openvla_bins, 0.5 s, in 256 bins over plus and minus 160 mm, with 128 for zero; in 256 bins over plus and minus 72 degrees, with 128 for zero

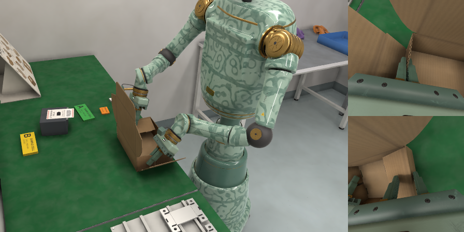R -181 24 1425, -24 94 23, -46 -32 83, 36. L -98 180 1272, -68 73 9, -44 -51 74, 2. Base. Camera 880, 7 -84 -54

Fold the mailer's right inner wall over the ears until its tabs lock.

126 151 144 138 117 149 76 128 128 128 128 128 128 1 128 128 128
